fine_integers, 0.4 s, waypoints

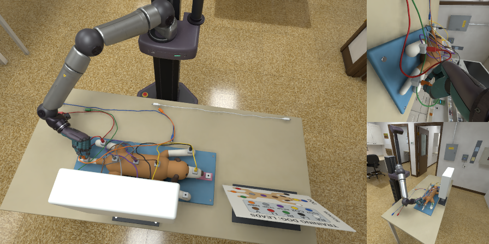R 658 -260 81, 79 19 -58, -18 98 8, 0, tips 13 39 123, 15 60 126, 7 45 63, -10 43 56, -22 42 51. Base. Camera 920 158 1079, -44 0 -90, -12 99 5
65816,-26010,8064,-1506,21921,1879,0,1349,3902,12329,1544,6003,12605,663,4471,6250,-981,4340,5619,-2216,4204,5117,0,0,0

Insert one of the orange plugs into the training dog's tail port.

65722,-26052,7004,-1479,21999,1764,0,1905,7180,10600,2282,2289,10612,660,4468,6232,-989,4354,5564,-2168,4161,5115,-1,-9,-5
